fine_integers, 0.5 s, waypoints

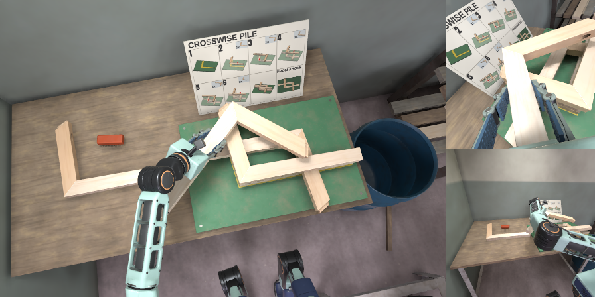R 637 71 173, 45 -59 -68, -79 -61 1, 50. Base. Camera 343 104 1061, 28 -6 -96, -26 -97 -2
63662,7126,17347,23238,-11364,10188,4970,0,0,0

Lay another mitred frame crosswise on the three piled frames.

61641,-6094,15863,18133,-16394,7889,4007,-6,0,0
